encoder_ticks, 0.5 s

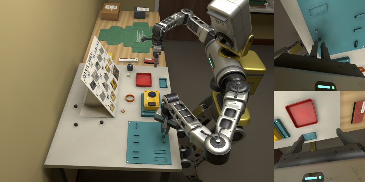R joints 96 69 -92 123 -86 92 -126, 362 -270 124, 1 0 -100, 1 -100 0, 110. L joints 77 66 -89 131 79 -86 127, 323 231 45, 0 0 -100, 88 -48 0, 12. Torso joints 378. Base. Camera 476 947 942, 0 -75 -67, -100 -3 4
3143,2828,1001,3444,1066,3094,611,110,2930,2794,1039,3541,2951,1071,3494,12,378,0,0,2048

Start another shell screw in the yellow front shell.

3143,2827,1001,3444,1066,3094,611,110,2902,2790,1024,3528,2916,1096,3489,15,378,0,0,2048
